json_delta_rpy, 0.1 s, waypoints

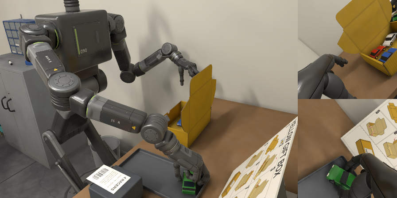R 664 -178 824, 0 0 -100, 91 42 0, 48, tips 15 15 125, 23 78 125, 6 79 126, -10 41 66, -21 39 59. L 403 343 936, 33 -10 -94, -90 26 -35, 96, tips 15 13 123, 24 -106 124, 6 -106 125, -10 -40 66, -21 -40 59. Base. Camera 928 -730 1390, -54 73 -41, 82 58 -5

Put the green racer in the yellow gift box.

{"right": {"position": {"x": -0.7, "y": 0.0, "z": -0.9}, "grip": 0.46, "thumb": {"thumb_x": 0.0, "thumb_y": 3.0, "thumb_z": 0.0}, "index": {"index_x": 0.0, "index_y": -3.0, "index_z": 0.0}, "middle": {"middle_x": 0.0, "middle_y": -4.0, "middle_z": 0.0}, "ring": {"ring_x": -0.1, "ring_y": 0.0, "ring_z": -0.4}, "little": {"little_x": -0.3, "little_y": 0.0, "little_z": -0.7}}, "left": {"position": {"x": -0.4, "y": 0.5, "z": 0.0}, "rotation": {"roll": -0.2, "pitch": -0.2, "yaw": -0.6}, "thumb": {"thumb_x": 0.1, "thumb_y": 0.1, "thumb_z": 0.4}, "index": {"index_x": -0.2, "index_y": -0.1, "index_z": -0.5}, "middle": {"middle_x": -0.2, "middle_y": -0.3, "middle_z": 0.3}, "ring": {"ring_x": 0.0, "ring_y": 0.0, "ring_z": -0.6}, "little": {"little_x": -0.5, "little_y": 0.1, "little_z": -0.6}}, "base": {"forward": 0.5, "left": 0.0, "turn_left": 0.0}}
